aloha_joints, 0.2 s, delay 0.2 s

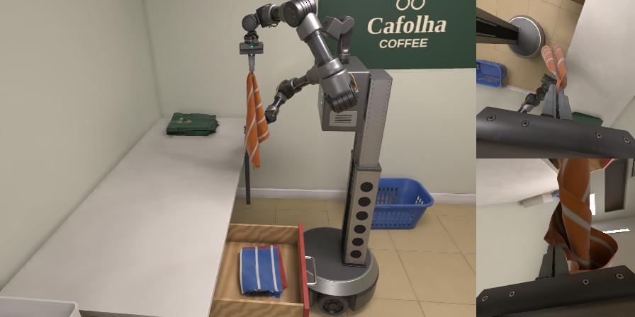R joints 55 42 -102 96 21 27 58, 504 -63 992, 22 98 4, -98 22 0, 2. L joints 154 -8 -129 81 -48 69 100, 469 -8 1372, 0 0 -100, 99 12 0, 2. Torso joints 825. Base. Camera 265 1600 1723, 16 -87 -46, -99 -16 -4
[2.681, -0.147, -2.248, 1.412, -0.841, 1.211, 1.753, 0.02, 0.955, 0.738, -1.774, 1.677, 0.366, 0.471, 1.021, 0.02, 0.825, 0.000, 0.000, 0.000]

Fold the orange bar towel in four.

[2.704, -0.153, -2.305, 1.430, -0.705, 1.232, 1.169, 0.00, 0.953, 0.737, -1.774, 1.675, 0.367, 0.473, 1.020, 0.00, 0.826, 0.000, 0.000, 0.000]
